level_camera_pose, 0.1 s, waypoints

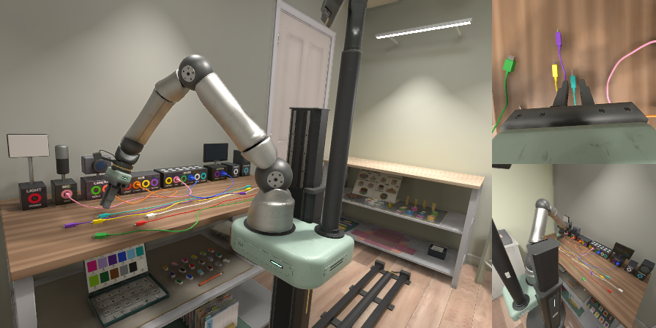R -463 317 851, -29 91 -30, -71 0 71, 21. Base. Camera 364, 1 17 99, 100 -6 0
R384579463471591470429500571021 B500500500

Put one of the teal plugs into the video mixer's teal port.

R384580462470591470429500571021
